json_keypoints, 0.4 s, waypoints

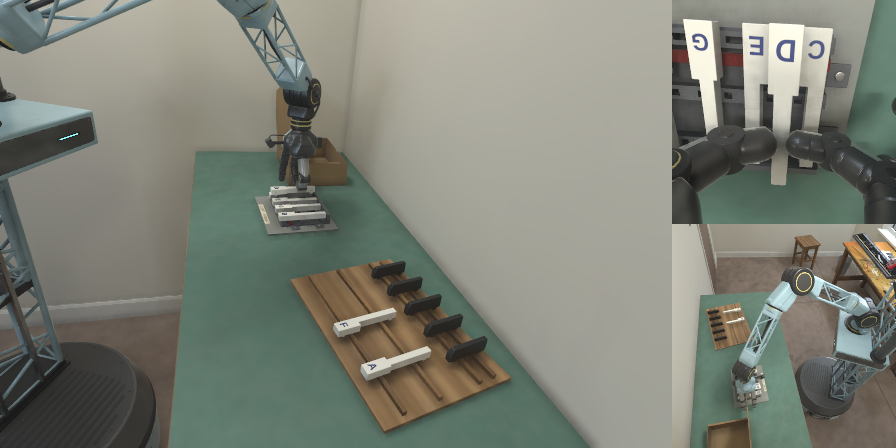R 602 507 69, 2 -4 -100, -49 87 -4, 6, tips 0 -18 158, 30 96 176, 0 12 160, -30 95 177. Base. Camera 879 -593 555, -12 87 -47, 98 18 10
{"arm": {"points": [599.8, 511.3, 188.9, 608.8, 495.7, 69.5, 595.9, 518.4, 68.5], "thumb": [0.0, -17.8, 158.3], "index": [30.3, 95.5, 175.9], "middle": [0.0, 11.7, 160.3], "ring": [-30.3, 94.9, 176.6]}, "base": [0.0, 0.0, 0.000]}

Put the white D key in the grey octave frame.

{"arm": {"points": [598.2, 509.9, 178.4, 605.5, 496.9, 58.9, 595.8, 514.4, 58.1], "thumb": [0.0, -10.7, 153.8], "index": [30.3, 95.9, 176.0], "middle": [0.0, 0.0, 152.9], "ring": [-30.3, 95.5, 176.1]}}
